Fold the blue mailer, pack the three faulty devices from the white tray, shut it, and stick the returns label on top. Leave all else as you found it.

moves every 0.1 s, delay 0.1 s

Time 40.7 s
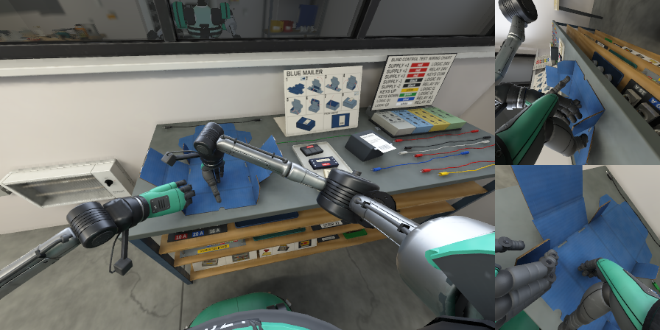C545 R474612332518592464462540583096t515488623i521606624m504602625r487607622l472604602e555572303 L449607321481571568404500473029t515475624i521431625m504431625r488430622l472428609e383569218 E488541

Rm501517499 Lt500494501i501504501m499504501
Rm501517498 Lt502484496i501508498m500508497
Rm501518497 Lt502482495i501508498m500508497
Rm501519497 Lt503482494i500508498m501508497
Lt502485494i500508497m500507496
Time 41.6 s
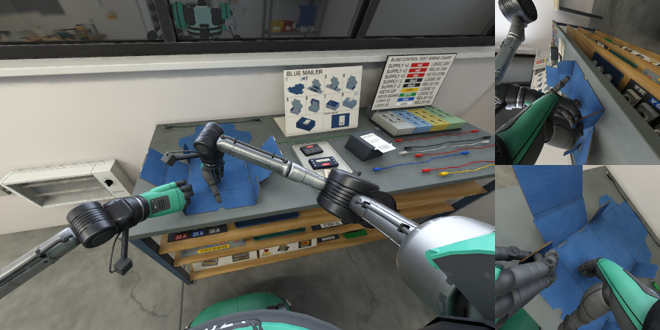C545 R474612332518592464462540583096t515488623i521606624m504603626r487607622l472604602e555572303 L449607321481571568404500474000t518455619i522441623m504441622r488430622l472428609e383569218 E488541

Rm501523495 Lm501507496
hold
Rm501523495 L500500502500500500500t502484491
Rm501524494
L500498504497500500500
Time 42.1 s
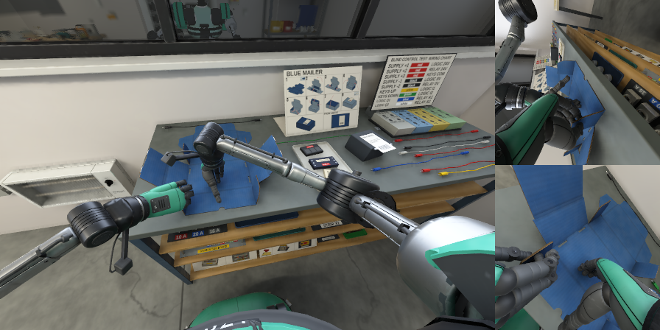C545 R474612332518592464462540583096t515488623i521606624m504603626r487607622l472604602e555572303 L449607322482571568403500474000t518454619i522441623m505441621r488430622l472428609e383569219 E488541

R501512500m501524494 L500494510492500498500
Rm501524494 L500492515486499496500
L499492516483499495500
L498494516481500495500
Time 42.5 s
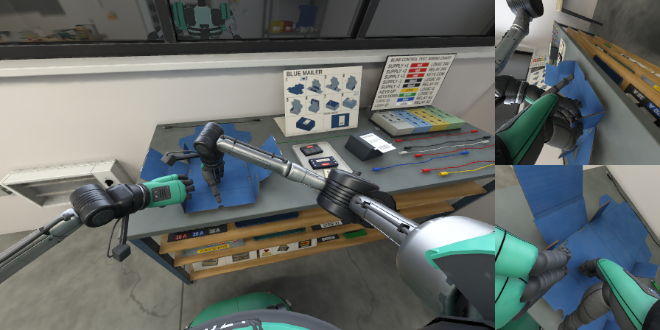C545 R474612332518592464462540583096t515488623i521606624m504604625r487607622l472604602e555572303 L450605325484580558404500474000t518454619i522441623m505440622r488430622l472428609e384570225 E488541

Rm501525493 L497496516481500495500
L497497516481499494500
L497498516481499494500
R502513499m501520495 L497499517481499495500
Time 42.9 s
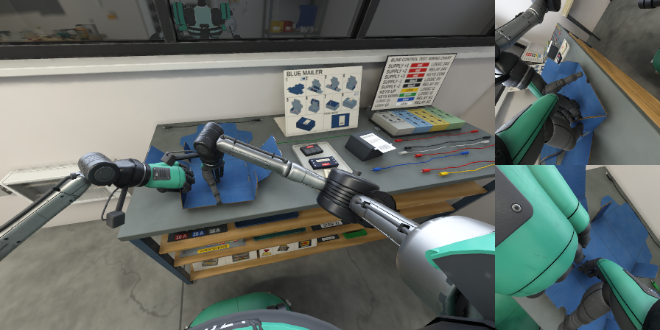C545 R474612333518592464462540584096t515488623i521606624m504609624r487607622l472604602e555572303 L449604329491593534403500474000t518454619i522442623m505440621r488430622l472428609e387572237 E488541

L496501517480499495500
Rm502518496 L496503517480499495500
L496505518480499495500
Rm501517497 L495508519480499495500
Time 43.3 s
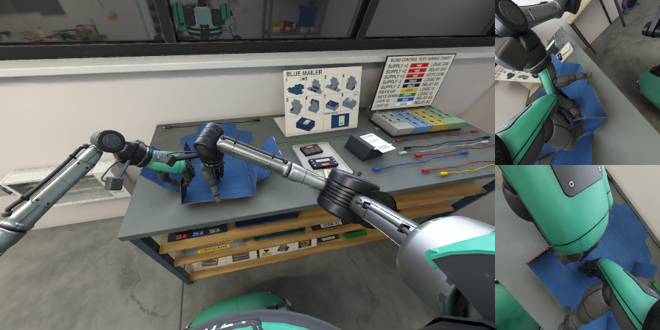C545 R474612333517592465462539584096t515488623i521606624m504609624r487607622l472604602e555572303 L449603334498600508403500475000t518454619i522442623m505440621r488430622l472428609e393572251 E488541

Rm501516497 L494510519480498495500t502486493m500506498
Rm501515498 L494513520483498497500
Rm501514498 L494517522488499498500
L494521522
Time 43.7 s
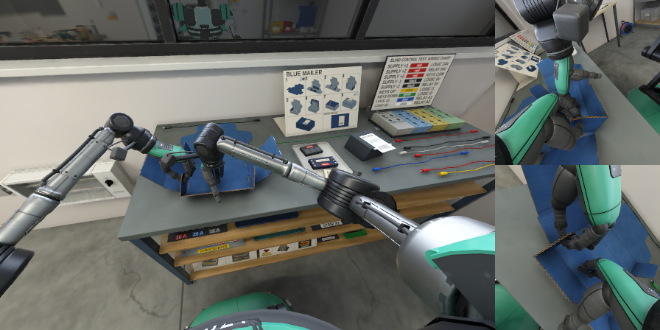C545 R474612333517592465462539584096t515488623i521606624m504609624r487607622l472604602e555572303 L448603340505599484403501474000t518454618i522442623m505439621r488430622l472428609e401569264 E488541

Rm501514498 L494524519
Rm501514498 L495523513
Rm501514498 L496518506500499502500
Rm501514498
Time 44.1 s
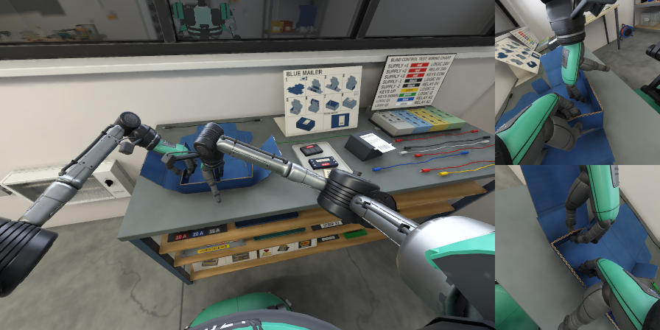C545 R473612333517592465462539584096t515488623i521606624m504608625r487607622l472604602e555572303 L447607346507598482403502474000t516453618i522442623m505438622r488430622l472428609e407567271 E488541

hold
Rm501514498 L498511499499500502500
R501509501 Lt503489495
R500501505494501498500
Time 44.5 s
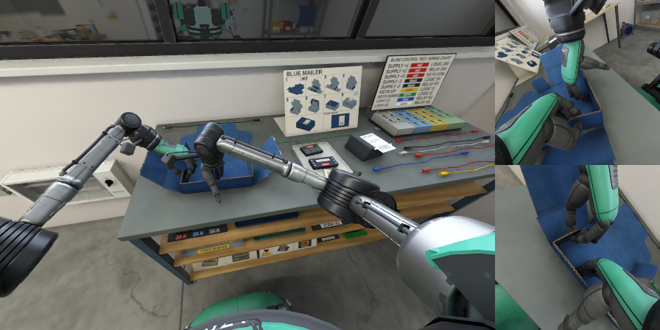C545 R474612333517592465462539584096t515488623i521606624m504607625r487607622l472604602e555572303 L447608347506598483403501474000t516453618i522442623m505438622r488430622l472428609e408567271 E488541

R500496513495501499500m501513498
R499493523498501500500m500512498 L497510499t504489495
R500494530500501501500m499506498e494487507
R501497533502500501500m499492501e495488507
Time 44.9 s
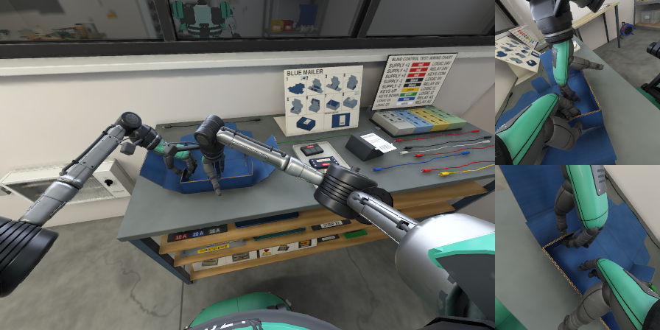C545 R474610338517591462463541583096t515488623i521606624m505620624r487607622l472604602e553570303 L447608346505598482403501474000t515453618i522442623m505438622r488430622l472428609e408567270 E488541

R502503528503500501500m499488502e496493504
R501510518503500501500m499489501e498499500
R500514509
R500517504m500498500
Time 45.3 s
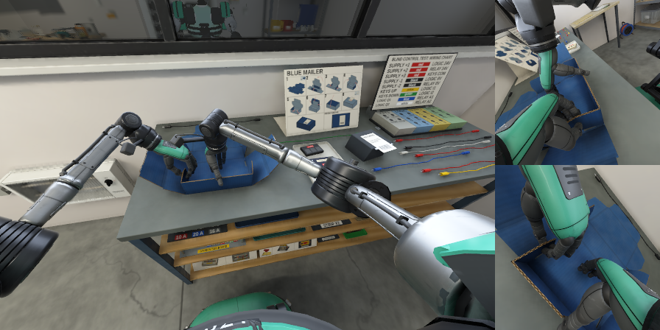C545 R474612348516593465463538585096t517484622i521606624m504607625r487607622l472604602e551567305 L447608346505598482403501474000t516453618i522441623m505438622r488430622l472428609e408567270 E488541

R501516501t497506502
R502515500t497510504
Rt497514505m501504501
Rt497517505
